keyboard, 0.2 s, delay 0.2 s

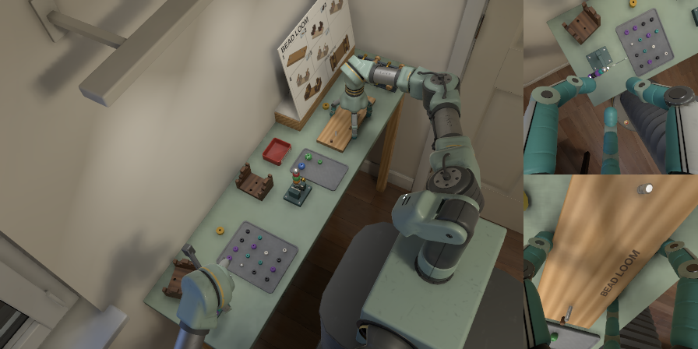R 175 1293 1063, 0 100 0, 85 0 -53, 121, tips 0 -76 147, 55 35 150, -54 35 149. L -219 1020 385, -14 91 38, 49 -27 83, 41, tips 0 29 147, 24 -14 146, -25 -14 146. Base. Camera 1309, -9 83 55, 99 11 0

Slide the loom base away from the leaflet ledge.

R> d8 s10 q1 x15 index 3 0 0 middle -3 0 0
